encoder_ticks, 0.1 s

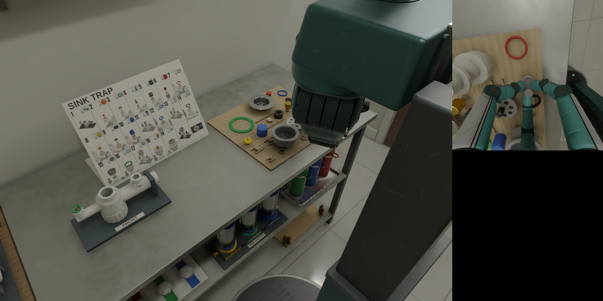R joints 63 38 68 18 -71 153, 367 -485 52, 0 0 -100, -81 59 0, 11, tips 0 -13 152, 12 7 152, -12 7 152. Torso joints 654. Base. Camera -164 406 783, 58 -45 -68, -62 -78 -2
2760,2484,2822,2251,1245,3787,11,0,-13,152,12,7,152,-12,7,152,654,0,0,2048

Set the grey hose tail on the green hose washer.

2760,2486,2841,2248,1226,3794,0,0,-5,148,2,1,146,-2,1,146,654,0,0,2048
